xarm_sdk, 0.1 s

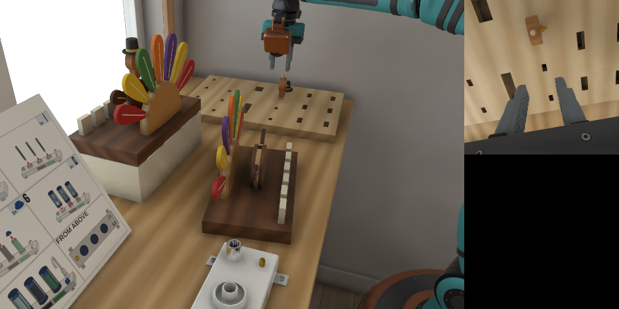R 638 -305 153, 0 0 -100, -100 -5 0, 34. Base. Camera 395 855 554, 27 -82 -51, -95 -33 3
arm.set_servo_cartesian([638.4, -304.5, 152.6, -179.9, 0.2, -87.3])
arm.set_gripper_position(265)
base.move(0.0, 0.0, 0.0)

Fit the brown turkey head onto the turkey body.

arm.set_servo_cartesian([638.1, -358.9, 132.9, -179.9, 0.3, -87.8])
